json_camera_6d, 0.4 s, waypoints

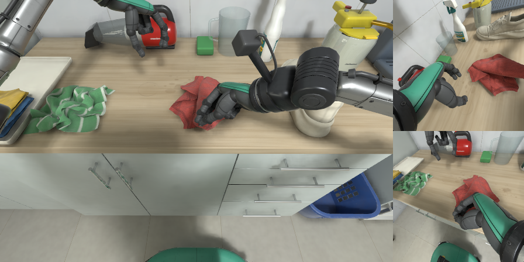R 14 -20 411, -62 63 47, -9 -65 76, 0, tips 16 47 122, 24 53 125, 6 54 124, -10 43 56, -22 42 51. L -117 -224 501, 18 73 66, -71 56 -43, 54, tips 15 -12 124, 24 -82 125, 7 -81 125, -10 -40 66, -22 -39 59. Base. Head 0 46. Camera 1294, 0 -61 -80
{"right": {"position": [0.014, -0.020, 0.411], "rotation": [-0.777, -0.431, -0.459, -0.086, -0.649, 0.756], "gripper": 0.000, "thumb": [0.016, 0.047, 0.122], "index": [0.024, 0.053, 0.125], "middle": [0.006, 0.054, 0.124], "ring": [-0.010, 0.043, 0.056], "little": [-0.022, 0.042, 0.051]}, "left": {"position": [-0.117, -0.224, 0.501], "rotation": [0.677, 0.392, -0.623, -0.713, 0.557, -0.425], "gripper": 0.054, "thumb": [0.015, -0.012, 0.124], "index": [0.024, -0.082, 0.125], "middle": [0.007, -0.081, 0.125], "ring": [-0.010, -0.040, 0.066], "little": [-0.022, -0.039, 0.059]}, "base": [0.000, 0.000, 0.000], "head": [0.001, 0.801]}

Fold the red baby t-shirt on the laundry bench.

{"right": {"position": [-0.013, -0.029, 0.418], "rotation": [-0.778, -0.429, -0.459, -0.086, -0.651, 0.754], "gripper": 0.001, "thumb": [0.017, 0.061, 0.115], "index": [0.022, 0.044, 0.121], "middle": [0.005, 0.045, 0.120], "ring": [-0.010, 0.043, 0.056], "little": [-0.021, 0.041, 0.052]}, "left": {"position": [-0.117, -0.224, 0.501], "rotation": [0.677, 0.391, -0.623, -0.713, 0.557, -0.425], "gripper": 0.054, "thumb": [0.015, -0.012, 0.124], "index": [0.024, -0.082, 0.125], "middle": [0.007, -0.082, 0.125], "ring": [-0.010, -0.040, 0.066], "little": [-0.021, -0.039, 0.059]}, "base": [-0.010, -0.025, -0.002], "head": [0.002, 0.801]}
